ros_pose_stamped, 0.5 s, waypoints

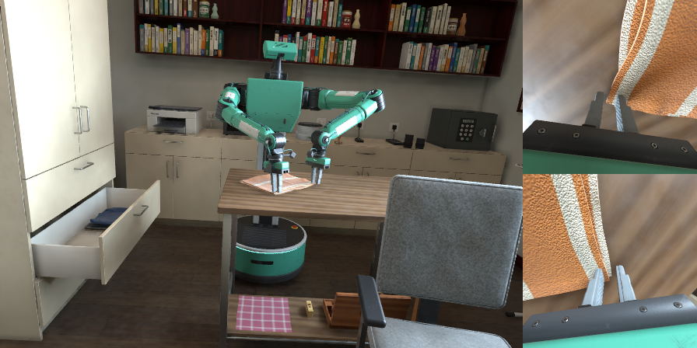R 748 48 464, 10 11 -99, 68 72 15, 20. L 562 235 463, 1 -1 -100, -68 -73 0, 20. Base. Camera 2170 22 909, -97 -3 -26, -5 100 6
right_pose: {position: {x: 0.7478, y: 0.0476, z: 0.4638}, orientation: {x: 0.368, y: 0.927, z: 0.071, w: 0.028}}
right_gripper: {position: 0.0200}
left_pose: {position: {x: 0.5623, y: 0.2350, z: 0.4627}, orientation: {x: 0.931, y: -0.365, z: 0.004, w: 0.003}}
left_gripper: {position: 0.0199}
base: {forward: 0.0000, left: 0.0000, turn_left: 0.000}

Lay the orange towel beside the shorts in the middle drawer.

right_pose: {position: {x: 0.7653, y: 0.0666, z: 0.4803}, orientation: {x: 0.366, y: 0.924, z: 0.103, w: 0.041}}
right_gripper: {position: 0.0260}
left_pose: {position: {x: 0.5785, y: 0.2530, z: 0.4797}, orientation: {x: 0.931, y: -0.365, z: 0.005, w: 0.002}}
left_gripper: {position: 0.0274}
base: {forward: 0.0000, left: 0.0001, turn_left: 0.000}
